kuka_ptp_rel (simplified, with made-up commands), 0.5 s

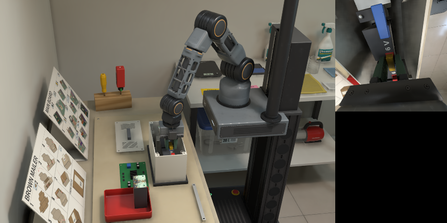R joints -36 34 117 0 29 -54, 384 237 933, 0 0 -100, -100 -1 0, 21. Torso joints 592. Base. Camera 595 1575 1920, -12 -84 -52, -99 13 2

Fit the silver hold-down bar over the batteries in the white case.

PTP_REL {A1 -0.02, A2 -3.99, A3 0.41, A4 -0.01, A5 3.55, A6 0.04}
GRIP(20.6)
